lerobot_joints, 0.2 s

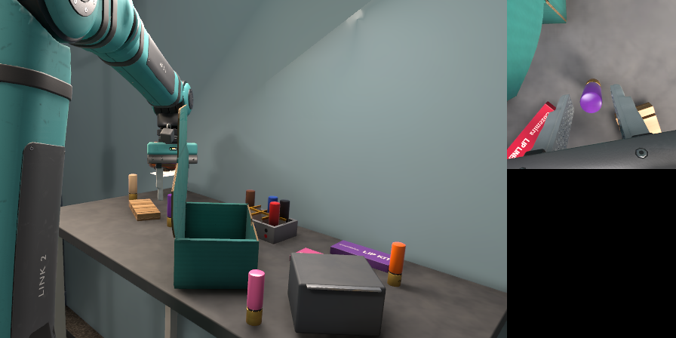R joints -36 6 103 -4 82 -21, 555 339 75, -11 -17 -98, -84 54 0, 42. Base. Camera -28 -395 329, 75 63 -19, 65 -76 6
{"j1.pos": -35.9, "j2.pos": 5.7, "j3.pos": 102.7, "j4.pos": -4.0, "j5.pos": 82.2, "j6.pos": -20.8, "grip.pos": 39, "forward.pos": 0.0, "left.pos": 0.0, "turn_left.pos": 0.0}

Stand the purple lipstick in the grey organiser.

{"j1.pos": -35.9, "j2.pos": 5.8, "j3.pos": 103.6, "j4.pos": -4.0, "j5.pos": 81.2, "j6.pos": -20.8, "grip.pos": 39, "forward.pos": 0.0, "left.pos": -0.1, "turn_left.pos": 0.0}
